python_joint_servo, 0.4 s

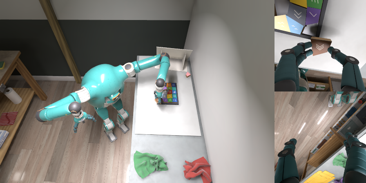R joints 155 106 -88 118 126 -115 -39, 333 -341 260, 0 0 -100, 0 100 0, 126, tips 0 -75 146, 12 74 147, -12 74 147. L joints 113 93 -73 121 -72 90 25, 423 283 95, 0 -1 -100, 87 -50 0, 39, tips 0 28 145, 12 -29 146, -12 -27 146. Torso joints 390. Base. Camera 1027 -385 1412, -48 36 -80, 62 79 -2
right.servo_j([2.711, 1.850, -1.539, 2.056, 2.206, -2.004, -0.687])
right.gripper.move(0.126)
right.move_thumb(0.000, -0.075, 0.146)
right.move_index(0.012, 0.074, 0.147)
right.move_middle(-0.012, 0.074, 0.147)
left.servo_j([1.980, 1.627, -1.276, 2.119, -1.262, 1.577, 0.436])
left.gripper.move(0.039)
left.move_thumb(0.000, 0.028, 0.145)
left.move_index(0.012, -0.029, 0.146)
left.move_middle(-0.012, -0.027, 0.146)
torso.move(0.390)
base.move(0.000, 0.000, 0.000)

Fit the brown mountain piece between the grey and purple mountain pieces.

right.servo_j([2.711, 1.849, -1.539, 2.056, 2.205, -2.005, -0.687])
left.servo_j([1.848, 1.960, -1.277, 2.157, -1.254, 1.525, -0.031])
left.gripper.move(0.024)
left.move_thumb(0.000, 0.010, 0.140)
left.move_index(0.012, -0.012, 0.142)
left.move_middle(-0.012, -0.014, 0.143)
